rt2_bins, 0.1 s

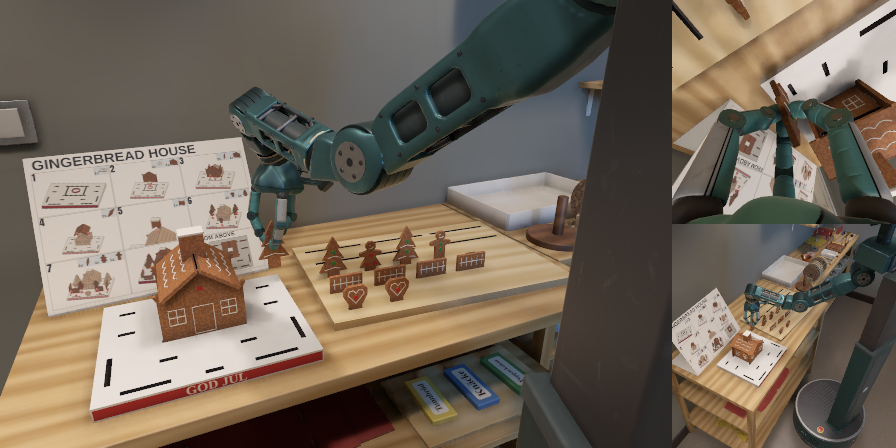R 481 369 110, -13 14 -98, -76 62 20, 4, tips 0 -8 150, 13 7 152, -6 4 151. Base. Camera -325 243 448, 93 0 -36, -1 -100 -2

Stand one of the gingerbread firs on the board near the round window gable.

0 125 130 125 128 128 128 255 128 128 128 128 128 128 128 128 128 128 128 128
